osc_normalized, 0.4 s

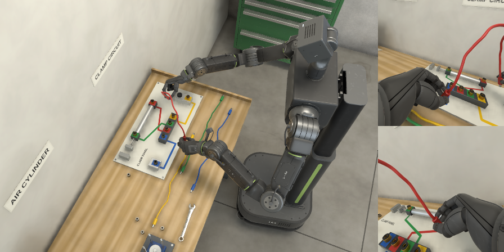R 656 -31 116, 16 75 -64, 98 -19 3, 8, tips 13 28 104, 20 49 105, 5 49 105, -9 36 47, -18 35 43. L 533 186 116, 36 -68 -64, -89 -45 -2, 8, tips 13 -29 105, 19 -50 105, 6 -49 105, -9 -36 47, -19 -35 43. Base. Camera 344 1001 1600, 11 -51 -85, -98 -18 -1

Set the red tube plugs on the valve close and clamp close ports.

[0.231, -0.038, 0.003, 0.346, -0.091, -0.235, 1.00, 0.000, 0.000, 0.000, 0.000, 0.000, 0.000, 0.000, 0.000, 0.000, 0.000, 0.000, 0.000, 0.000, 0.000, 0.000, 0.288, -0.199, 0.004, -0.325, -0.171, 0.185, 1.00, 0.000, 0.000, 0.000, 0.000, 0.000, 0.000, 0.000, 0.000, 0.000, 0.000, 0.000, 0.000, 0.000, 0.000, 0.000, 0.000, 0.000, 0.000]
